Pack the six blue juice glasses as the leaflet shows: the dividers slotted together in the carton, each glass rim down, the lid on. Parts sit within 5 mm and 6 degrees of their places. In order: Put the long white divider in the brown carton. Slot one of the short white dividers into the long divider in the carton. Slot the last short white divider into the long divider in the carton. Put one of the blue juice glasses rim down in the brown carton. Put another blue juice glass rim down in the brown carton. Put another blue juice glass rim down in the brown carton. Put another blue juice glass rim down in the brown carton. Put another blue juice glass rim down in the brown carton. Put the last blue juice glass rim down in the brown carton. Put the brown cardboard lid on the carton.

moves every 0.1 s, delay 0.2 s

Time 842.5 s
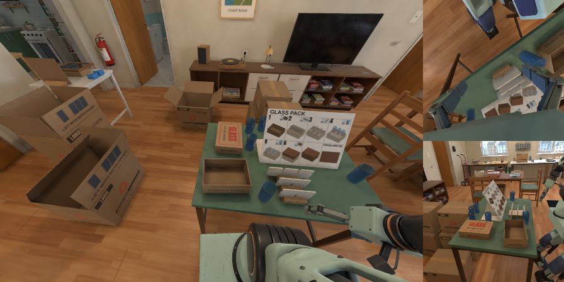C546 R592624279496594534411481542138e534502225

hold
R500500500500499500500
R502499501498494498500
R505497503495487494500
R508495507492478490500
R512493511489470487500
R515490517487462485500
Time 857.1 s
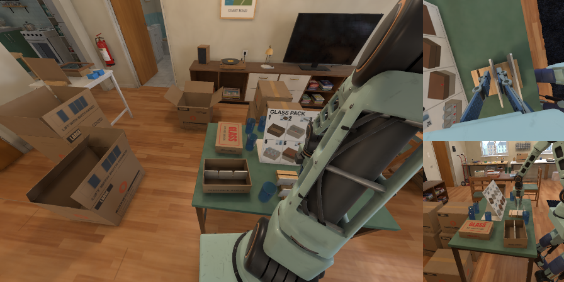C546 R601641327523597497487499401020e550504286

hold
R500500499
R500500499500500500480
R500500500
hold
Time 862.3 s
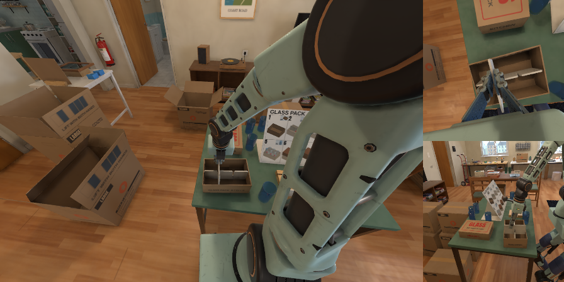C546 R508633347501597524600500497003e529499275

R501523500
R500518500
R500513500
R500506500
hold
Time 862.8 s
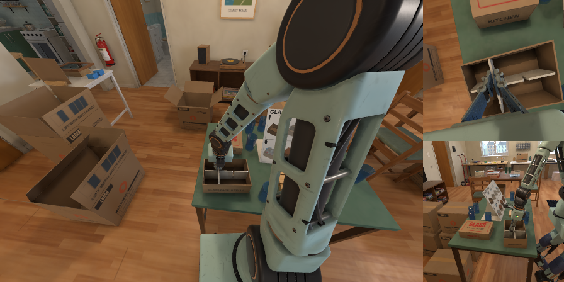C546 R508645347500597524600500497003e529502287

hold
R500501500500500500514
hold
hold
R500499500
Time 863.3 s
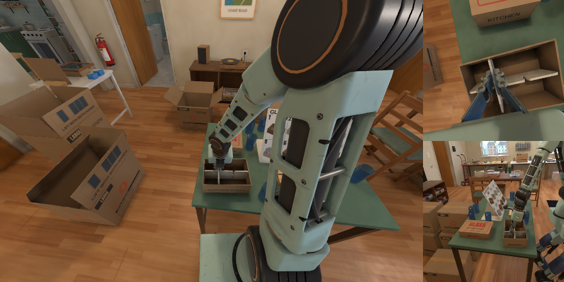C546 R508646347500597524600500497011e528503289

hold
hold
hold
R500489500
R500479500
R501475500499497500500
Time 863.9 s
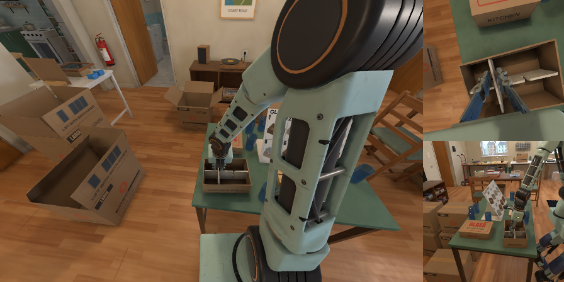C546 R508646347500597524600500497020e528503288

R502476500499494500500
R507477498498490499500
R513480496498485499503
R521484496498482499500
R528488494498481499505
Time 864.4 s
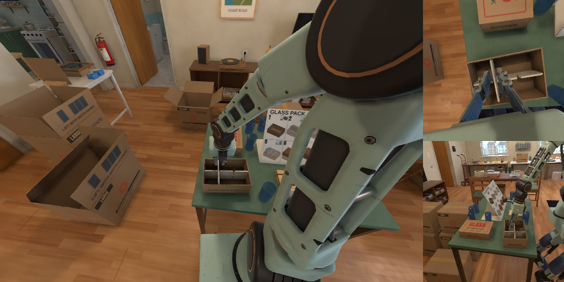C546 R509633347499597522600499506020e531499276

R533493492498481500500
R538497491498481500508
R541499491498482499500
R543500489499482499500
R544500487499481499500
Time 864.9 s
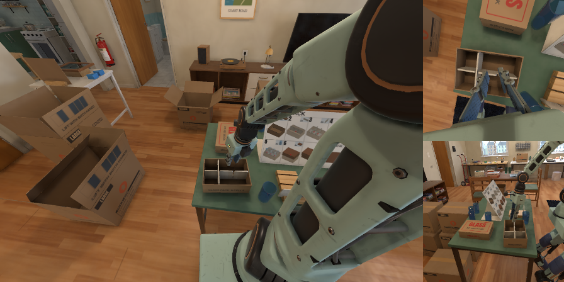C546 R525627343492598518592500539028e532498267

R544500486499481500504
R545499484499482500500
R547498481500481500500
R545496480500481500500
R546496478500482500503
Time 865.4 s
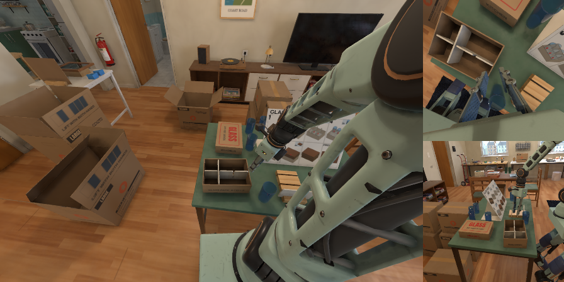C546 R547627336487598513575501566032e536498266

R545497477500482500500
R544497476500481500500
R540500478500481500500
R534504481501482501500
R526509486501482501500
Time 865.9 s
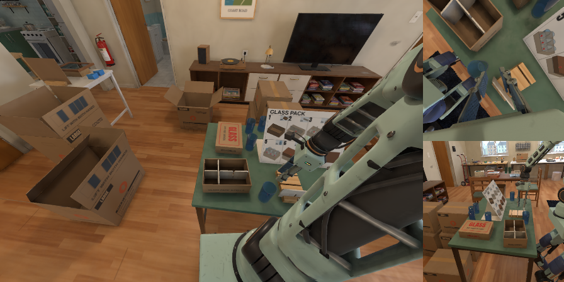C546 R574625323480598508545501589035e543499267

R519512490501483501500e524507506
R510513494500488501500
R504511497500492500500
R501506500
hold
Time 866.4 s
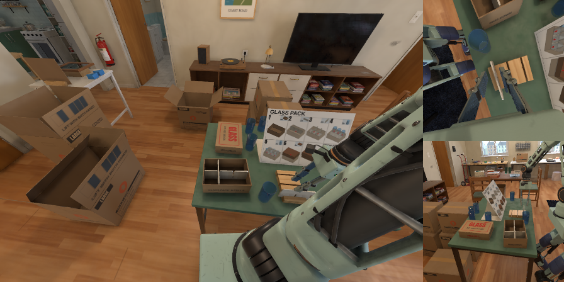C546 R586629315475597504516500599035e555502270

R500500500500500500500
hold
R500501500
R501509500
R502517500500500500491
R502522500
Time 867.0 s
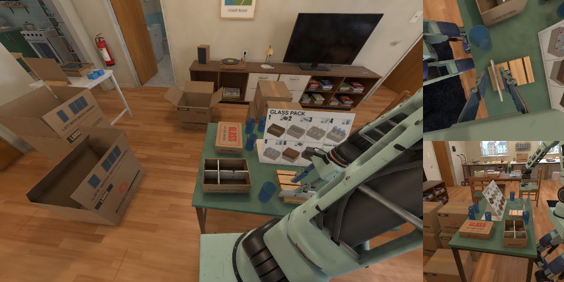C546 R587632315475597503512500599035e557502271

R501523500500500500485
R500521500
R500517500
R500509499
hold
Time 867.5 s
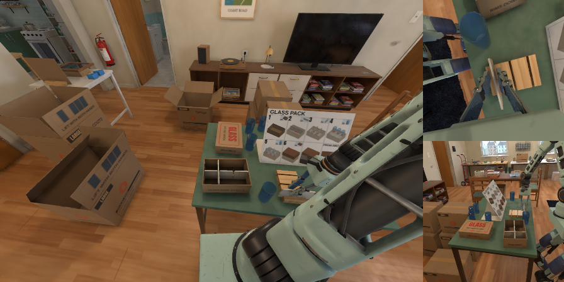C546 R587643315475597503512501599019e565506275

R500500500
R500500500500500499480
R500500500
hold
hold
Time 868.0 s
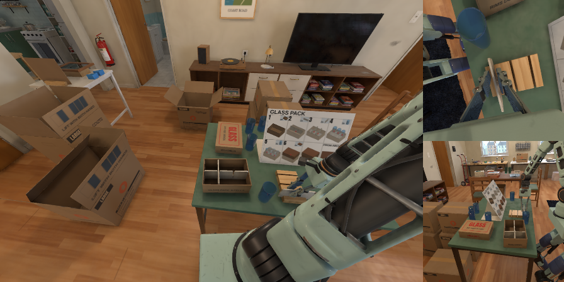C546 R587645315475597503512500599019e566507276

hold
hold
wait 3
Re494500508
Re489499514
R499500501e489500514
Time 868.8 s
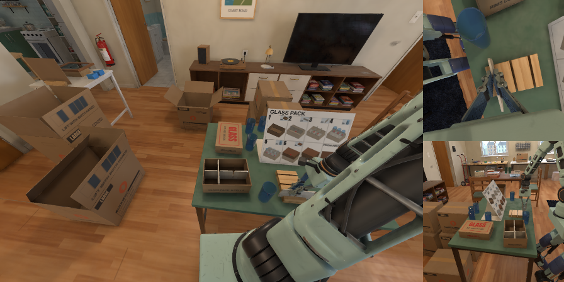C546 R587645315476597503512500599004e566507276

Re490500513
Re490501513
Re489501514
Re489502514
Re489502515
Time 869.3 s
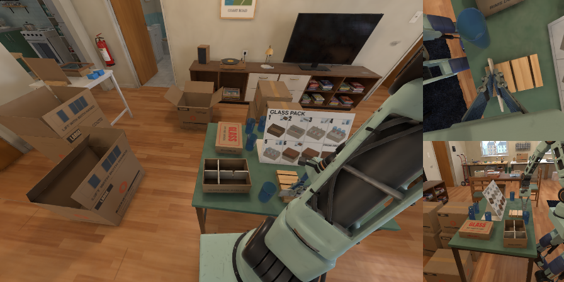C546 R587645315476597503512500599004e560507283

Re489503515
Re489504515
Re488504516
R499497501e489502512
R499488500e491497498
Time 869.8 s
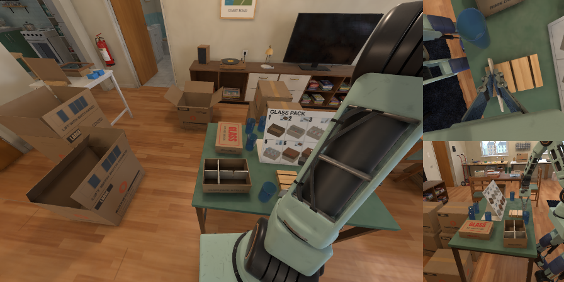C546 R587645315476597503512500599003e554508291

R500480500
R500476500500502500500
R499477501500506500500
R496478503499511500500
R492478506498515499500
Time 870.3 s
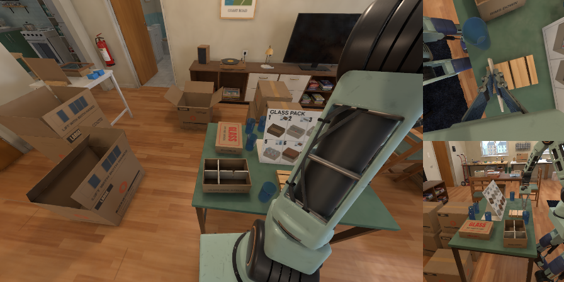C546 R587637315476597503514500599003e548505289

R487480511498517498500
R482482516499518498500
R477485521499518499500
R472486524499518499500
R468489526500518499500
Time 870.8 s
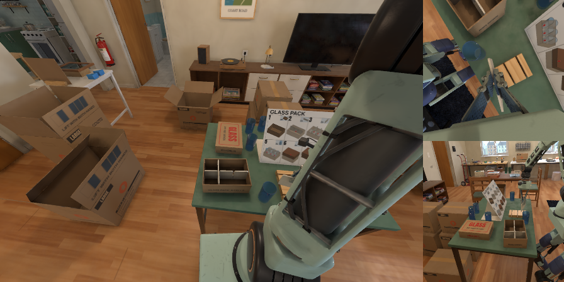C546 R582626320481598507541501591004e540500277

R464490528500519499500
R462490527500519500500
R461490524501519500500
R460490520501519500500
R459491516501518500500
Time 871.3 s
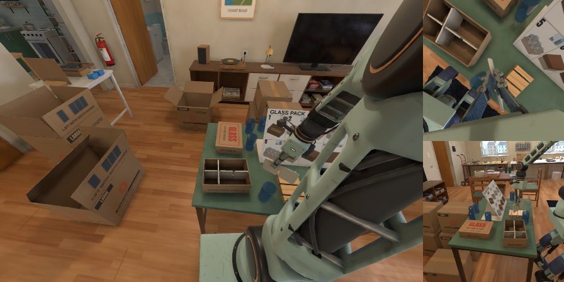C546 R564619335487598511570501572003e535498268

R457491513501518501500
R457491510502519501500
R460494508502519501500
R466500505501518501500
R472505504502519502500
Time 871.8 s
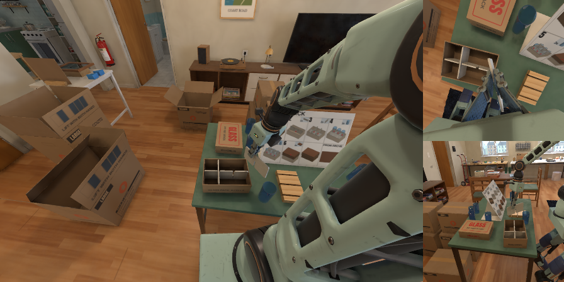C546 R541614344493598517590499543004e533497259

R479509503502519502500
R485513502502518502500
R491516502502516501500
R496514501502511501500
R498510500501507501500
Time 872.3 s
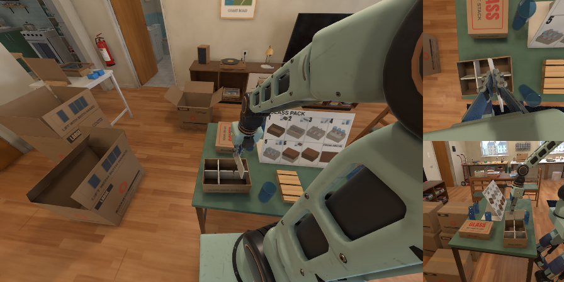C546 R527618346498598522600500509004e531497260

R500505499
R500501500
hold
hold
R501507501
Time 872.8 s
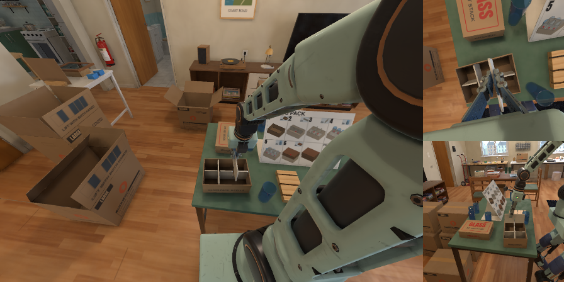C546 R526622346500597524600501497004e530497263

R501513501500501500500
R500514501
R500514500
R500516500
R500520500
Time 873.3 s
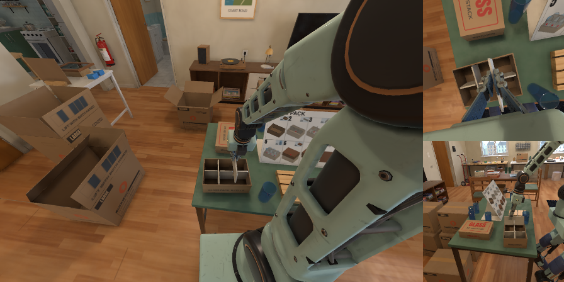C546 R526627347500597524600501496004e529498267

R500521500
R500521500
R500522500
R500523500
R500519500
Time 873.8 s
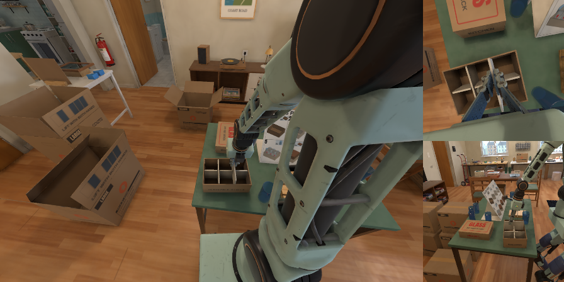C546 R526638347500597523600500496003e527499277

R500513500
R500506499
R500502499
hold
hold
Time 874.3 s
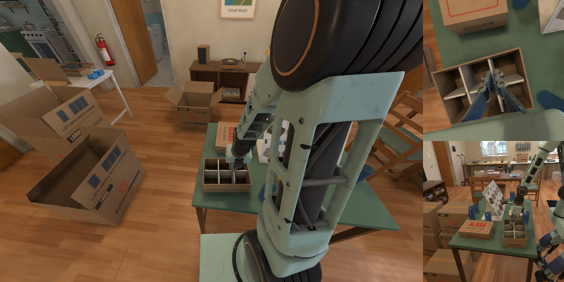C546 R526646347500597524600500496003e525502285

R500501500500500500514
hold
hold
hold
hold
hold
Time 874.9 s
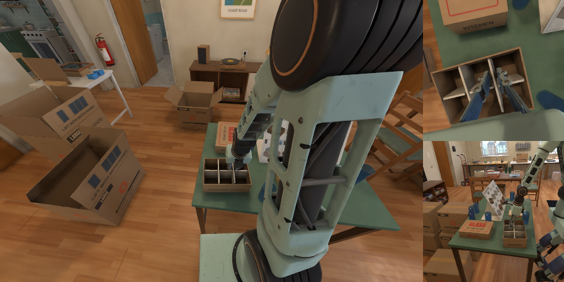C546 R526646347501597524600500496020e525502285

R500489500
R500478500
R500472499497498499500
R503471498493497498513
R510473494489496497500
R518476487485495496532
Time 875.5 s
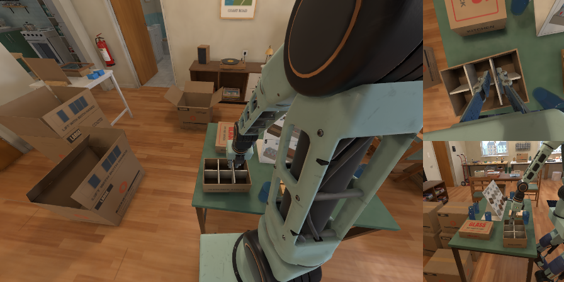C546 R526638347501597522600500497020e526500278

R527484481484494496500
R535490476483493496526
R538491472482493497500
R537490472482494498517
R536489472483494498500e499503511
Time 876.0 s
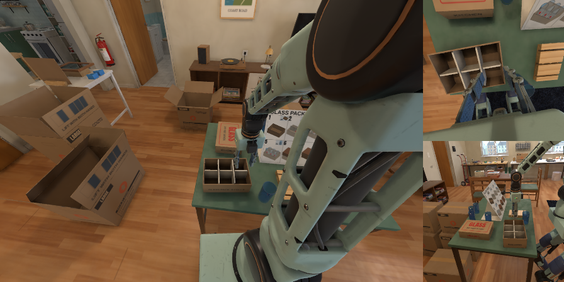C546 R538627338505600497600495509058e529499275

R533491473483494498506
R526499477482493498500
R520508484484494498500
R511514491488496498500
R505514496492497499500
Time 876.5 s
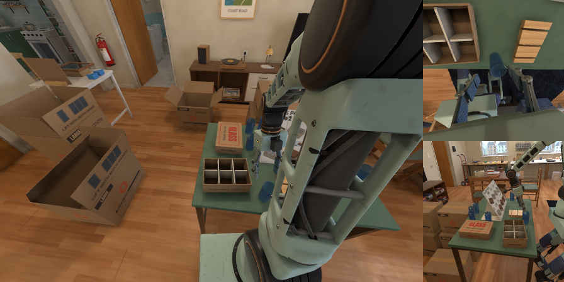C546 R555622324509594466598498522079e529501282

R501509499
R500503500499500500500
hold
hold
R500511498500500500497
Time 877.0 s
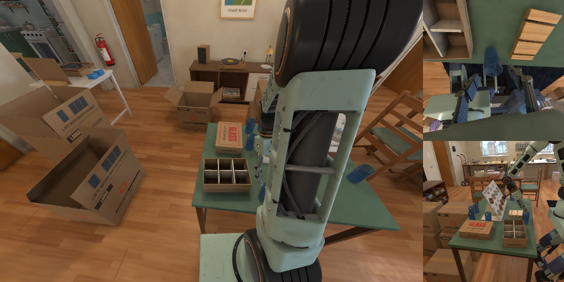C546 R558627321512588455596501526079e528505293

R501523496500500500491
R502532493
R502535491500500499495
R502530491
R502520492501500500500
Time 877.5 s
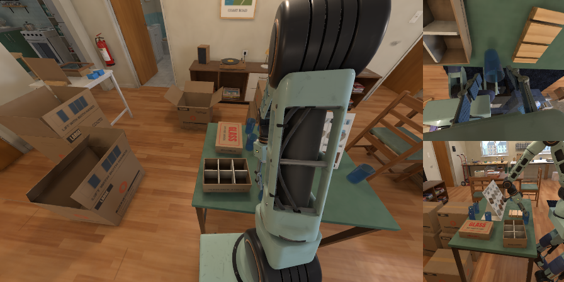C546 R559636319512588454597501526070e528508298

R501510495
R500503498
R500500500
R500499500500500500474
hold
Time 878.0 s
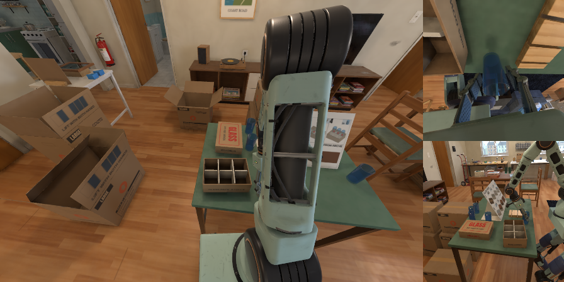C546 R559646316512588455597500526066e528511304

hold
hold
hold
hold
hold
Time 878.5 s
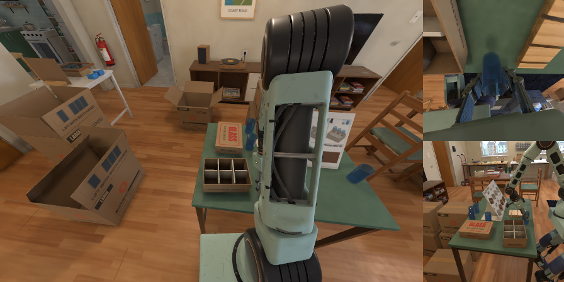C546 R559645315512588454597500526054e528511304

hold
R501492500501500501500
R502483500503499503500
R508479499506498506500
R515480498509497509500
R523483497512496511500
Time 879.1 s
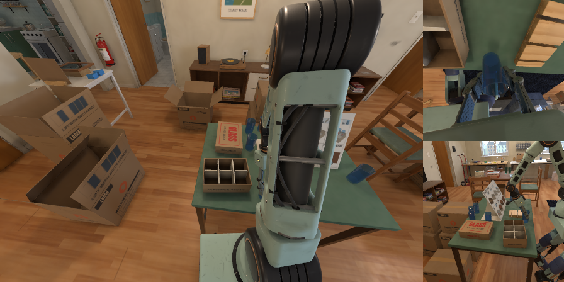C546 R560641316510590458596502527054e529508299

R530487496513496511500
R533491495512496511500
R536493495513496511500
R539495495513496510500
R539497495514495509500
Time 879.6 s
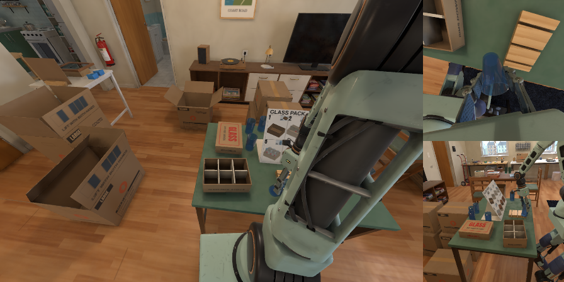C546 R575633313492598481592515536054e539501283

R540498495514495509500
R540499494514495509500
R540501495515495509500
R540503495515496509500
R539504494515496509500
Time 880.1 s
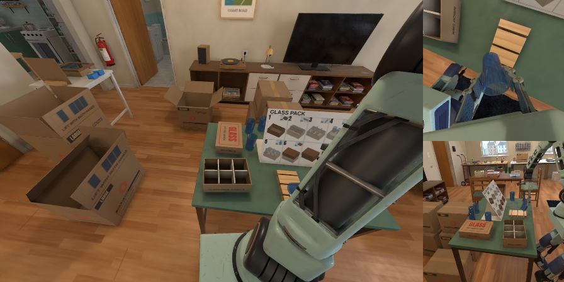C546 R594632311476597503586519547054e553504282

R540504494515496508500
R539505495515496508500
R539507495516496508500
R537510495516497508500
R534511495516497507500
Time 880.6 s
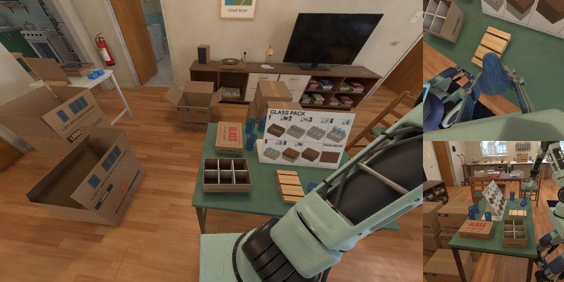C546 R619635307457585530578518560054e579516283

R531514496516498507500
R528517496516498507500e541548484
R523521496516498507500
R518524498516498506500
R511524499514499505500
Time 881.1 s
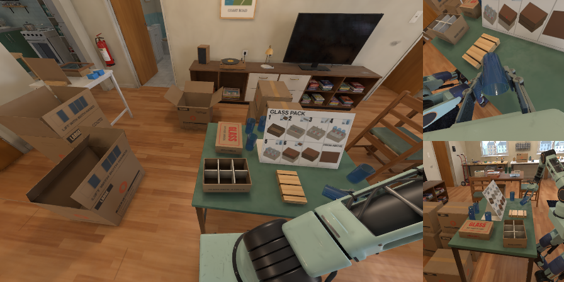C546 R636642304444565551572508569054e604539275

R505523500511500505500
R501518501506500503500
R500514500502500501515
R500508500500500500508
hold
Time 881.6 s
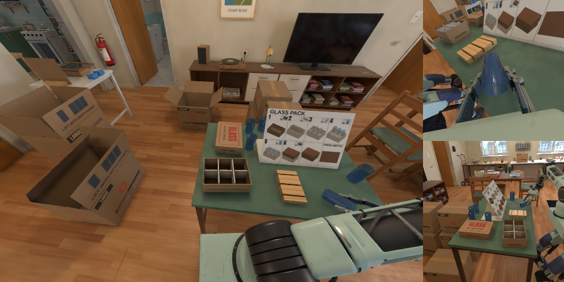C546 R640654304438549561570500571054e617562266

hold
hold
hold
hold
hold
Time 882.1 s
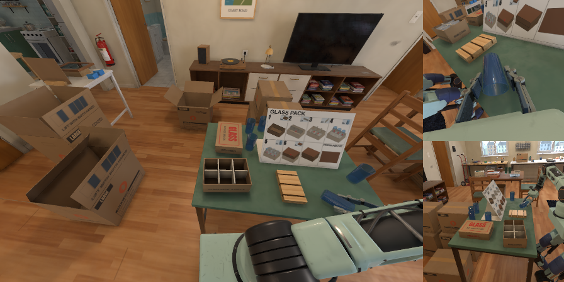C546 R641655304438549561570500571062e617564266

hold
hold
hold
hold
hold
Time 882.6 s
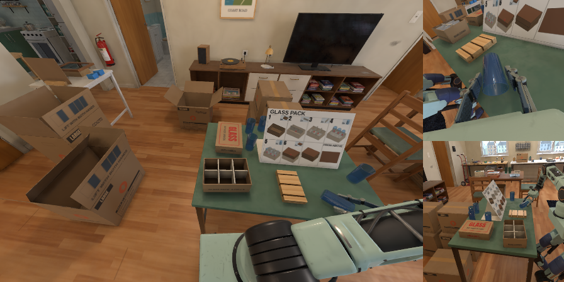C546 R641655304438549561570500571063e617564266

hold
R499500501497500497500
R498500502494500494500
R497499503492500491500
R497500503489500489500
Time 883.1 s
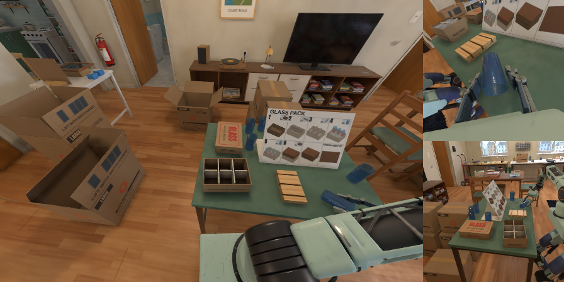C546 R640656304440553560570500571062e617562267

R497499503488500487500
R497499504487500486500
R496499503487500486500
R496499504487499487500
R497499504487499487500
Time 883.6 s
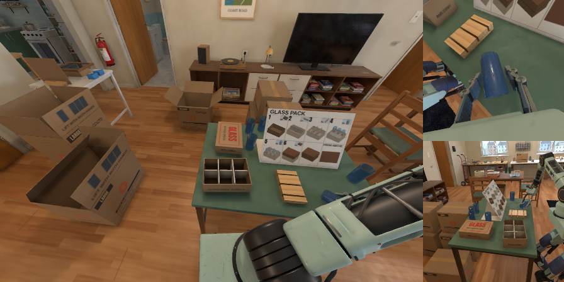C546 R638655306454576546571500571062e607544276

R496500504487500487500e471476524
R496500504487500487500e469478525
R496499504487500487500
R496499504487500487500
R496500504487500487500
